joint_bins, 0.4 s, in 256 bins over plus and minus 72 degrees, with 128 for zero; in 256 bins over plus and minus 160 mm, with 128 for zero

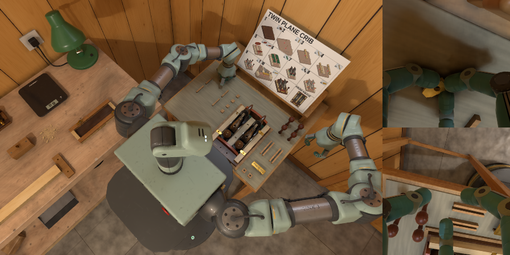R joints 96 44 -109 83 -110 90 26, 560 -312 146, 0 0 -100, -96 26 0, 39, tips 0 -28 146, 24 14 147, -24 14 146. L joints 75 24 -98 49 -115 83 -35, 626 246 0, 0 0 -100, 79 -61 0, 9, tips 0 6 133, 15 -8 133, -13 -7 133. Torso joints 431. Base. Camera -53 -159 1153, 28 27 -92, 70 -72 0

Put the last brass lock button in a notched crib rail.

128 128 128 128 128 128 128 71 128 128 128 128 128 128 128 128 128 131 130 127 134 127 131 131 0 128 129 126 124 130 126 132 130 125 128 128 128 128
